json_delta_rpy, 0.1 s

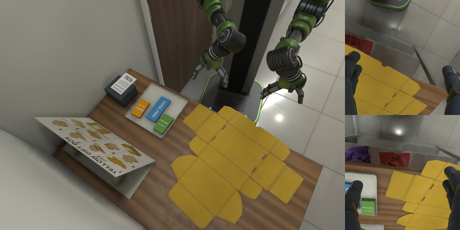R 424 -101 143, 13 5 -99, -3 100 4, 126, tips 0 -75 146, 12 74 147, -12 74 147. L 425 208 143, 0 0 -100, -9 100 0, 126, tips 0 75 145, 12 -74 147, -12 -74 147. Base. Camera 1027 28 979, -41 -24 -88, -35 93 -9

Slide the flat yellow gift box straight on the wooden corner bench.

{"right": {"position": {"x": 0.4, "y": 0.7, "z": -0.1}}, "left": {"position": {"x": 0.4, "y": 0.7, "z": -0.3}}, "base": {"forward": 14.3, "left": 24.3, "turn_left": -2.1}}
